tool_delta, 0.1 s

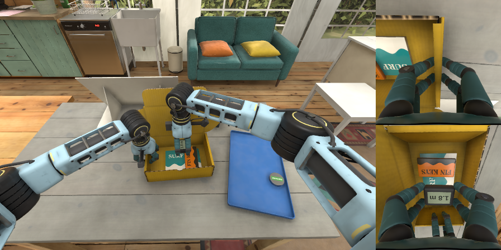R -17 502 387, 0 100 -1, 9 -1 -100, 52, tips 18 -32 130, 19 36 131, -19 35 131, -19 -33 131. L -155 564 372, -2 99 14, -100 0 -10, 3, tips 19 9 131, 19 -10 131, -19 -10 131, -19 9 130. Base. Head -6 46. Camera 1393, 1 71 70, 100 -1 0

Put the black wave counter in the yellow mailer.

R473498548501500499485t500516496i500472493m500472493r500525493 L500500500500500500497t500477488i500538471m500538471r500463471 B500500500
